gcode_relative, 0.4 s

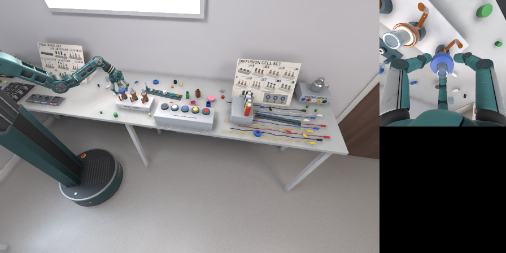R 539 200 129, -1 0 -100, -98 19 1, 53, tips 0 -35 153, 30 17 152, -30 17 152. Base. Camera 866 -908 986, 9 61 -79, 98 -18 -3

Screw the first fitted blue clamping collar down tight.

G91 G1 X0.9 Y0.1 Z-0.2 A0.0 B-0.3 C14.3 S52.7
